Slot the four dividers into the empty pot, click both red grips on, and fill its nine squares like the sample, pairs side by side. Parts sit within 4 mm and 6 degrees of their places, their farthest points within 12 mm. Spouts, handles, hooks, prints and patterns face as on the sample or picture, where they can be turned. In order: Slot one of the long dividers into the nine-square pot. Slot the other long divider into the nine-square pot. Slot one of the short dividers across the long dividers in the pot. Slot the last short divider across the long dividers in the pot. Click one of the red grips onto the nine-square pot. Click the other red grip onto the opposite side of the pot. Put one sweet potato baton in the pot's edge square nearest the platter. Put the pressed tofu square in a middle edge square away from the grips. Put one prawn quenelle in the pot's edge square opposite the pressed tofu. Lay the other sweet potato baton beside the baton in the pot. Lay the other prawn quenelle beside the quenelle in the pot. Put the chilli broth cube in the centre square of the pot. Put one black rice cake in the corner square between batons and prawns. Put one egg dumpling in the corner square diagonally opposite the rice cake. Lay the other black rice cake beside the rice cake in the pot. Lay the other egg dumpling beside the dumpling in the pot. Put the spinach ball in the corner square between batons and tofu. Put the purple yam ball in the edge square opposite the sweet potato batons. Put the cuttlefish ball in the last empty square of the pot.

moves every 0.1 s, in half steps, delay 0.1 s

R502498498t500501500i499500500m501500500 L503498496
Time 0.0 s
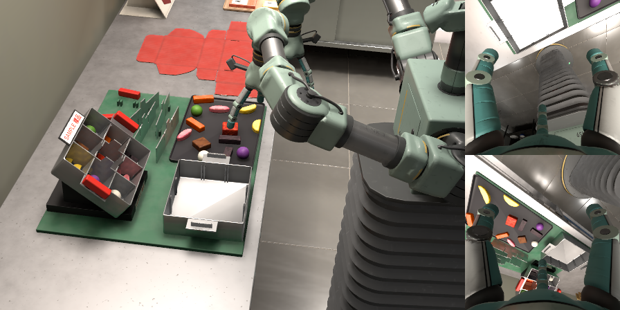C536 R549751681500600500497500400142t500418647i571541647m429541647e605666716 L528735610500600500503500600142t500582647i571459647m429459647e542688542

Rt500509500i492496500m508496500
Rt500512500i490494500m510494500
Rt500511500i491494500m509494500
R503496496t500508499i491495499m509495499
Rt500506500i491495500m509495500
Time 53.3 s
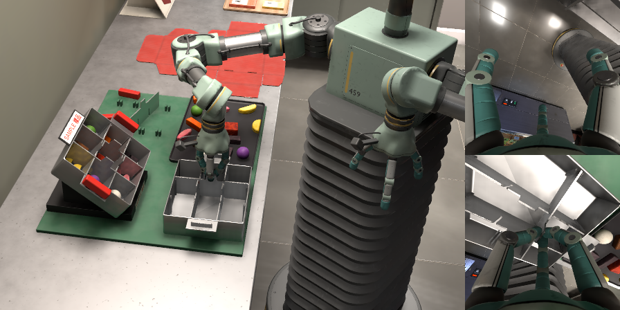C536 R499792624500600497510503599000t500491646i505504645m495504646e482738694 L595737554500600500425500566142t500582647i571459647m429459647e662695542

R502502502
hold
hold
R502496500
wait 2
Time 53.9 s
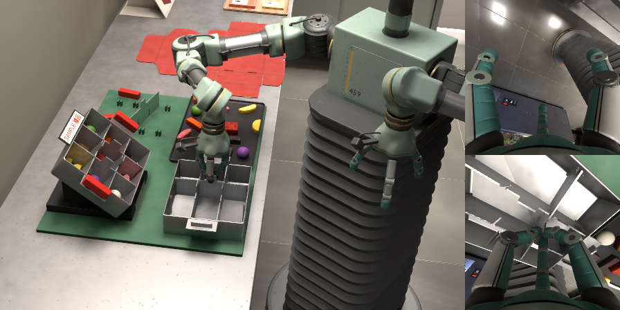C536 R499793624500600497510503599000t500491646i505504645m495504646e482739694 L595737554500600500425500566142t500582647i571459647m429459647e662695542

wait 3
Rm524485478
Ri476484479
R502498502t500516491i483489486m517489486
Rt500505498i496496497m504496497
Rt500499500i503500500m497500500
Rt500498500i505501500m495501500
Rt500497499i505501500m495501500
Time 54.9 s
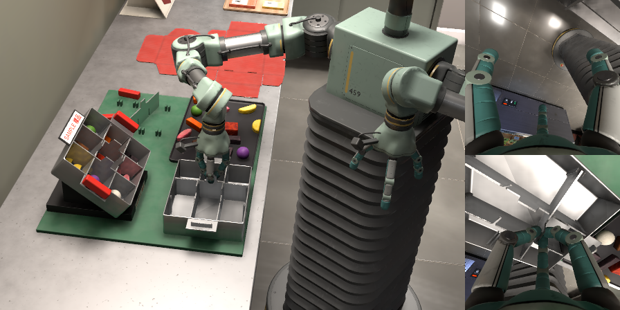C536 R499793624500600497510503599004t500489647i508505645m492505646e482739694 L595737554500600500425500566142t500582647i571459647m429459647e662695542

Rt500496499i506502500m494502500
Rt500491500i510505501m489505501
Rt500493501m492504501
Rt500496501i505503502
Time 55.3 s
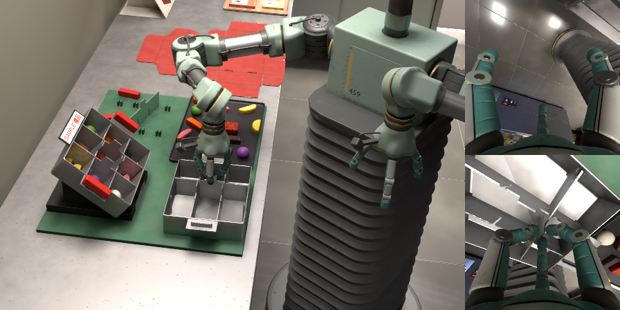C536 R499793624500600497510503599022t500481646i517509646m483509646e482739694 L595737554500600500425500566142t500582647i571459647m429459647e662695542

Ri502501501
hold
Ri499500500
Rm501500500
hold
R502494500
R502486502
R501472504
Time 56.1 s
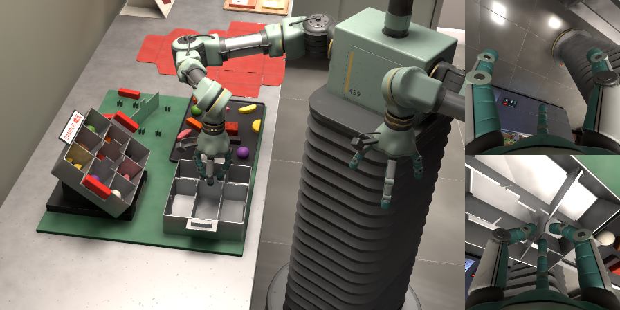C536 R499793624500600497510503599024t500480647i518510647m482510647e482738694 L595737554500600500425500566142t500582647i571459647m429459647e662695542

R496446509500498500500
R489424522500492500500
R471418553500480500500
R451430588502466500500
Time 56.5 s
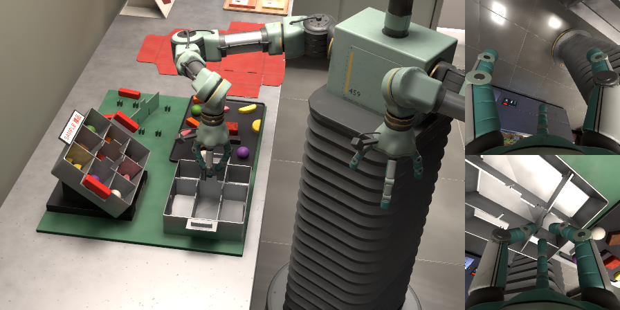C536 R498784627500600497507503600024t500480647i518510647m483510647e481732696 L595737554500600500425500566142t500582647i571459647m429459647e662695542

R435452615502456500500
R428470632502450500500
R424482637502448500500
R422484639500448502500
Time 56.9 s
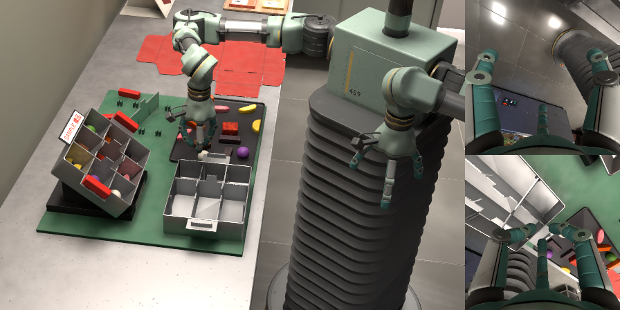C536 R487778645500600498482502598024t500480647i518510647m483510647e482726716 L595737554500600500425500566142t500582647i571459647m429459647e662695542

R422486639502448502500
R422486637502446502500
R422488637502446500500
R422488637502446500500
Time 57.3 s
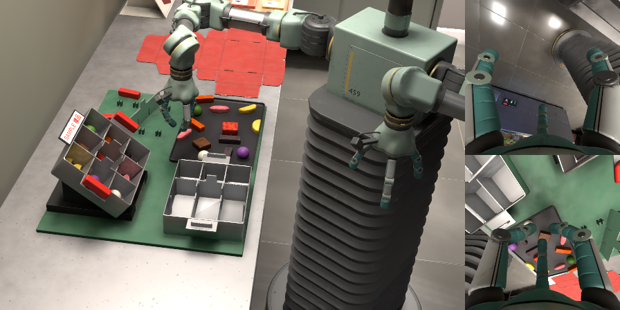C536 R474776667500600498455501589024t500480647i518510647m483510647e488723736 L595737554500600500425500566142t500582647i571459647m429459647e662695542

R422488639502446500500
R422486639502446500500
R422486639502446502500
R424488637502446502500
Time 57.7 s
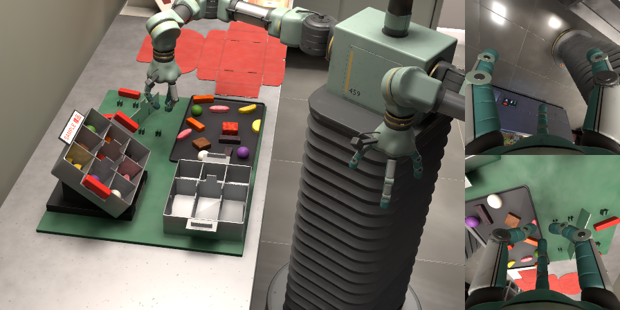C536 R461774688501600499432501573024t500480647i518510647m483510647e495722750 L595737555500600500425500566142t500582647i571459647m429459647e662695542

R425494635502446502500
R428502630502448500500
R437516616502454500500
R450528594502462500500
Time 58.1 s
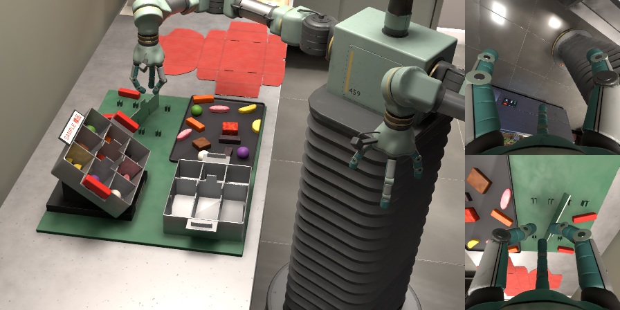C536 R449775708501600499414501552024t500480647i518510647m483510647e500722757 L595737555500600500425500566142t500582647i571459647m429459647e662695542

R468534563502474502500
R482532535
R495522515
hold
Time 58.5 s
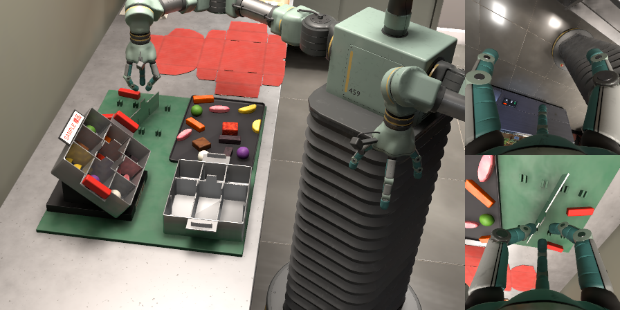C536 R444780716500600500409500542024t500480647i518510647m483510647e501723758 L594737555500600500425500566142t500582647i571459647m429459647e662695542

R502502502
hold
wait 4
R505496497
hold
